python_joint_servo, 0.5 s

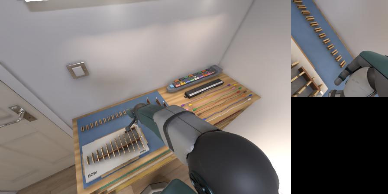R joints -79 28 107 14 -10, 154 551 935, 9 -11 -99, 4 99 -11, 5, tips 15 33 124, 15 61 125, 6 44 74. Torso joints 613. Base. Head 52 49. Camera -11 234 1562, 41 52 -75, 78 -62 0
arm.servo_j([-1.385, 0.486, 1.870, 0.242, -0.177])
arm.gripper.move(0.005)
arm.move_thumb(0.015, 0.033, 0.124)
arm.move_index(0.015, 0.061, 0.125)
arm.move_middle(0.006, 0.044, 0.074)
torso.move(0.613)
base.move(0.000, 0.000, 0.000)
head.move(0.900, 0.849)

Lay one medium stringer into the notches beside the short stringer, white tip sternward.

arm.servo_j([-1.329, 0.616, 1.597, 0.634, -0.719])
